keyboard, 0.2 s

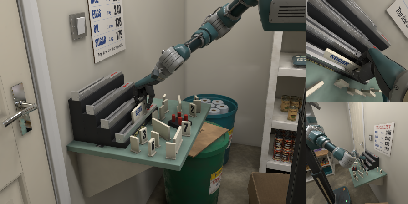R -56 456 1113, -6 100 5, -90 -8 42, 14, tips 15 26 124, 16 65 125, 7 45 65, -10 41 58, -22 41 53. Base. Camera 1331, -1 37 93, 100 4 0

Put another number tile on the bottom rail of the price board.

> d3 r16 s1 e1 z8 thumb 0 2 0 middle 0 -1 2 ring 0 1 2 little 1 -1 2
